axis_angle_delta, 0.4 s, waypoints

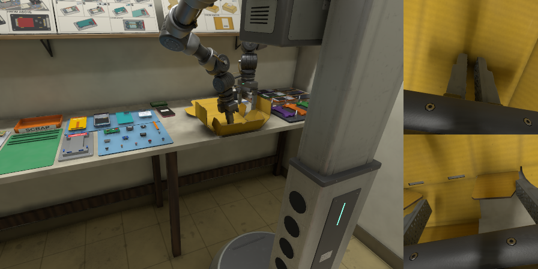R 488 -117 78, -6 0 -100, 100 2 -6, 110. L 428 4 17, 1 -24 -97, -100 -4 0, 11. Base. Camera -470 547 463, 82 -36 -44, -40 -92 1

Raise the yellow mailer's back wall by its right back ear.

right position: -3.8 0.0 1.5; rotation: 0.03 0.99 0.12 1.2
left position: 0.1 0.1 -0.8; rotation: -0.23 0.94 -0.23 0.1; gripper: 1.0
base: 0.0 0.0 0.0
